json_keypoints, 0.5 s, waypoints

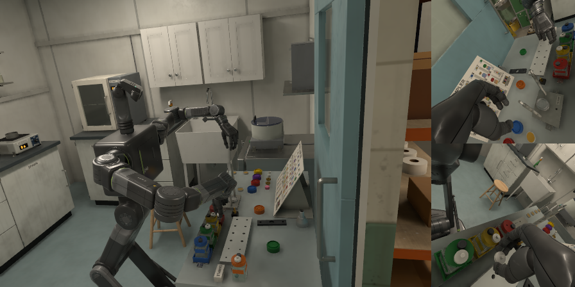R 368 6 135, 0 0 -100, -50 86 0, 18, tips 15 28 125, 24 61 126, 7 62 125, -10 42 59, -22 41 53. L 351 416 302, 0 0 -100, -77 64 0, 27, tips 15 -26 125, 24 -67 125, 6 -68 125, -10 -40 66, -21 -39 60. Base. Camera 704 -1139 867, -25 91 -32, 97 23 -10
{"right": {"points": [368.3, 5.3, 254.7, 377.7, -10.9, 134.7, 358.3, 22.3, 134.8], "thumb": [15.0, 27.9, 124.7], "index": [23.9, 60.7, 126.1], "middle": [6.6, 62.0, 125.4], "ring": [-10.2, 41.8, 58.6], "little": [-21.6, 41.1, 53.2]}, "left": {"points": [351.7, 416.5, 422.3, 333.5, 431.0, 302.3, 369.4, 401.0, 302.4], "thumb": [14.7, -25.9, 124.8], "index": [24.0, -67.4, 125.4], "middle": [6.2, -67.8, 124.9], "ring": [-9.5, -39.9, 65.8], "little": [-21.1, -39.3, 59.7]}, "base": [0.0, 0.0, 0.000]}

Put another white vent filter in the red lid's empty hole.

{"right": {"points": [309.2, 112.5, 262.9, 318.1, 105.6, 142.8, 299.5, 119.6, 142.9], "thumb": [16.0, 36.7, 122.8], "index": [22.7, 55.3, 124.0], "middle": [6.4, 58.9, 124.3], "ring": [-10.1, 41.8, 59.2], "little": [-21.3, 41.0, 53.8]}, "left": {"points": [351.7, 416.2, 422.6, 333.6, 430.8, 302.6, 369.7, 400.6, 302.7], "thumb": [14.8, -25.9, 124.8], "middle": [6.2, -67.9, 124.9], "ring": [-9.6, -39.8, 65.7], "little": [-20.9, -39.4, 59.8]}, "base": [0.0, 0.2, 0.000]}
